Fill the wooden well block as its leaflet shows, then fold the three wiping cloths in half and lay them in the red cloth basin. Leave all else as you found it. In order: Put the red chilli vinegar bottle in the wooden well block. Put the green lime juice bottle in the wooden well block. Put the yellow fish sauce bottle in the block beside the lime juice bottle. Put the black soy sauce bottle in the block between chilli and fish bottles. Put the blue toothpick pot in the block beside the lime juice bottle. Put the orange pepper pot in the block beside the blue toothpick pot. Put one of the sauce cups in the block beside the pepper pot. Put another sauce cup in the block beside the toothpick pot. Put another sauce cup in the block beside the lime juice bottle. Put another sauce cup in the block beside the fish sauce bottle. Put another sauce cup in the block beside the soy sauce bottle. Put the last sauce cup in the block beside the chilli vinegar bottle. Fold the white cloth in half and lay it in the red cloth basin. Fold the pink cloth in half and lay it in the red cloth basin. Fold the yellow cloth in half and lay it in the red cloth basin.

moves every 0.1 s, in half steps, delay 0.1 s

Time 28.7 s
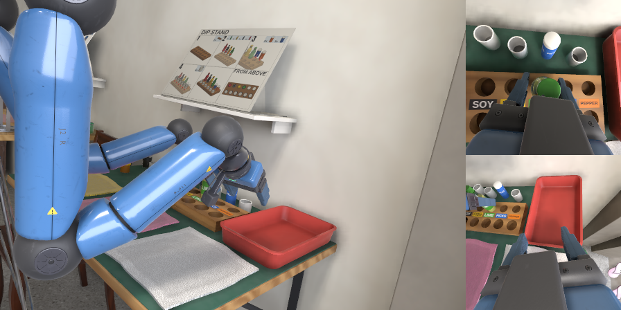C510 R518553439536565568588500453070e439562369 L494575514549579538563499422056e396553459

hold
hold
L491484494
L480468484
L469450475
L458438470500500500503
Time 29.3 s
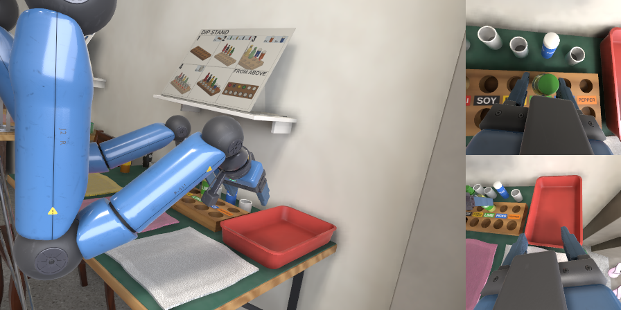C510 R518553439536565568588500453070e439562369 L492572512549579538563499422056e395554459

L453438476500498500500
L449448488500496500504
L440468514498492501500
L431486536498488501500
L426494547501488502500
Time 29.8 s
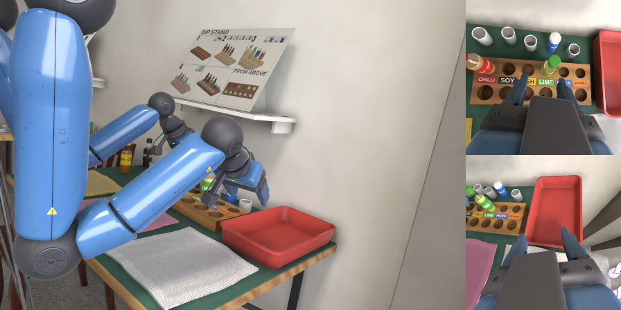C510 R518553438536564568588500453070e439562369 L478558509548579539565499424060e391556457

L423496551501488502504
L423496551500486500500
L426494551500486500500
L425496550501486502500
L425496550501486502503
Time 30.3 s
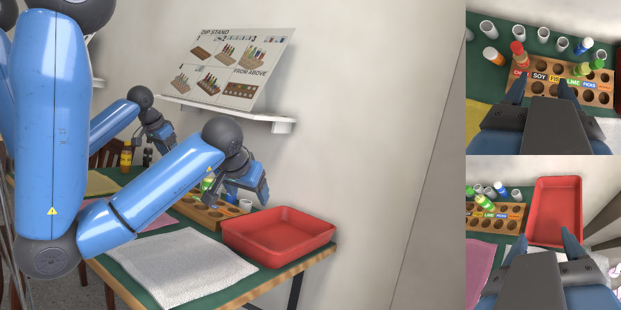C510 R518553439536564568588500453070e439562369 L457556522542579545574499432064e382558458

L426496551501488502500
L427498553500488500500
L427500553500488500500
L427500553501490502500
L430500554501490502500
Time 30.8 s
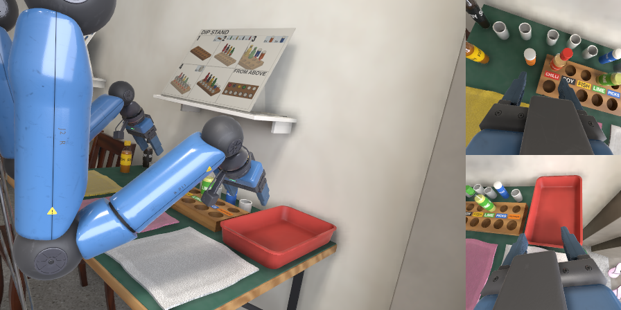C510 R518553439536564568588500453070e439562369 L437556537536579550581499442067e375559460

L430500554500488500500
L427500553500488500500
L427500553500490500503
L428498555501490502500
L428500555501490502500
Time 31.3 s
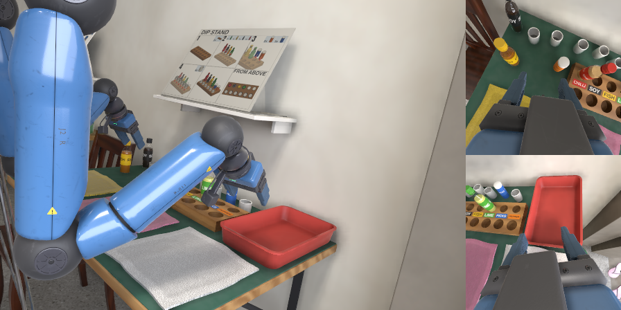C510 R518553439536564568588500453070e439562369 L417556552531579553586499450067e371559464

L433504551500490500500
L443508552500490500500
L467528551500492500500
L493548550501496502496
L512560550
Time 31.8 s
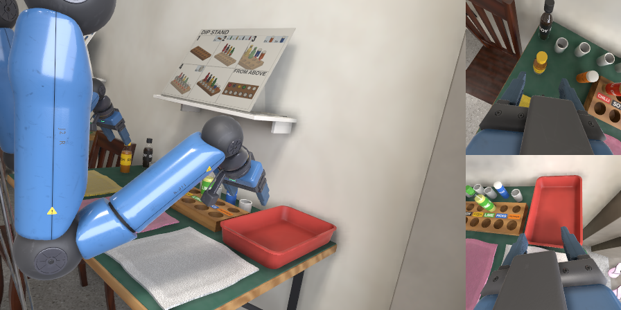C510 R518553439536564568588500453070e439562369 L401559567527579555590499457070e369557470

L521566546500500500495
L522560541
L519550536502500499495
L514536524
L509524513
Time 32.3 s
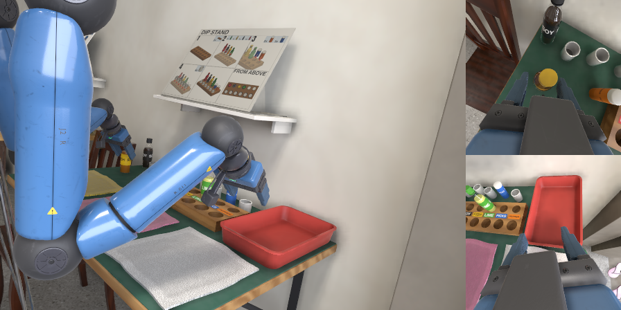C510 R518553439536565568588500453070e439562369 L405575579526579555591499458060e370556474

L506512506
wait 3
L500500500500500500495
hold
hold
L500498500
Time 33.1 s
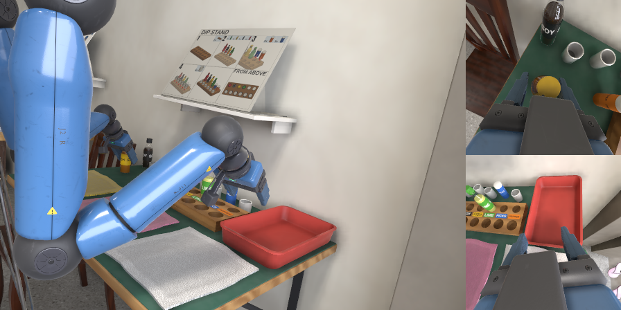C510 R518553439536565568588500453070e439562369 L406579581526579556591500458060e370556475

hold
L500498500500500500495
hold
L500500500500500500495
hold
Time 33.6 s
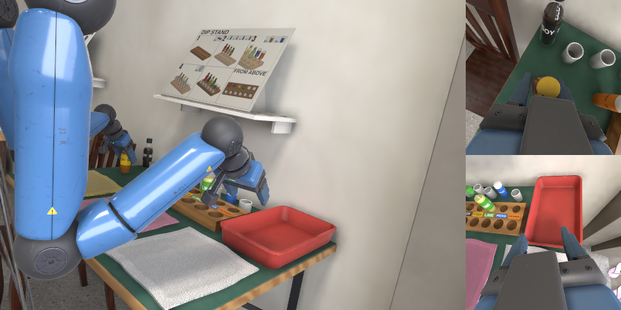C510 R518553439536565568588500453070e439562369 L406578581526579556591500458050e370556475

L500500500500500500495
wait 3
L500500500500500500495
hold
hold
L501484497
L501466494501500502505
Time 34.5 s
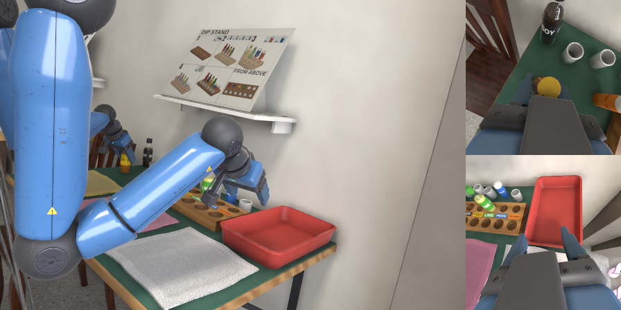C510 R518553439536565568588500453070e439562369 L406578581526579556591499458043e370556475

L503448491
L508440483
L517452472498504501500
L528472460498506501500
L537486451500506500500
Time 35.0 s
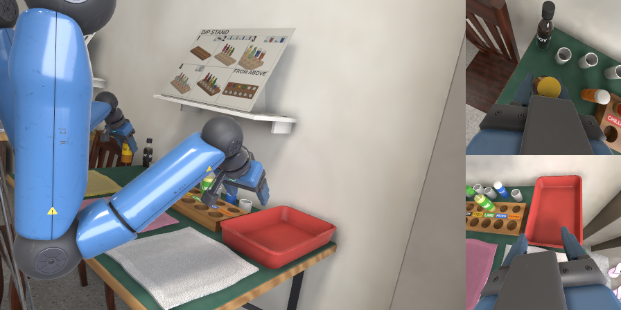C510 R518553439536565568588500453070e439562369 L408566577526579555590501457043e372555476

L543494445500508500500
L545498441500510500500
L544498440500508500500
L542498441499508498500
L543498442499510498500
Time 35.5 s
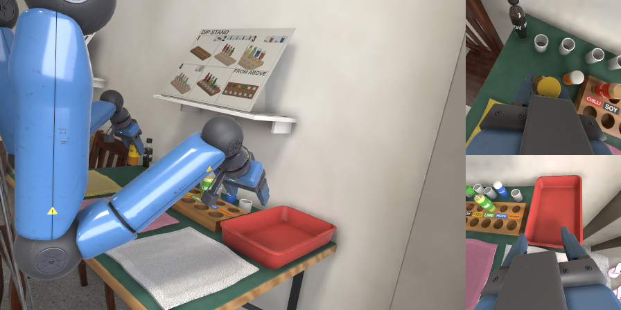C510 R518553439536565567588500453070e439562369 L420565562530579554587501450043e373558468

L543498442500510500500
L543498442500508500500
L546498443500508500500
L548498446500508500500
L551498450499508498500
